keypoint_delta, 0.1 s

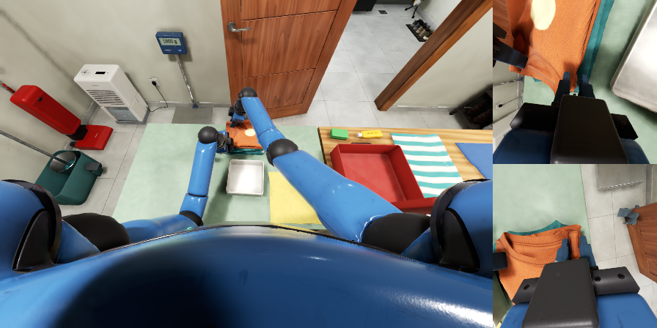R -74 695 599, -36 92 16, 3 -16 99, 21. L -79 697 453, 27 88 38, 6 38 -92, 21. Base. Head 0 63. Camera 1584, 0 89 45, 100 0 0

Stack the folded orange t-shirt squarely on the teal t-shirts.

R501497503499501494499499508 L501496496500504492499498507 B500500500 E500500
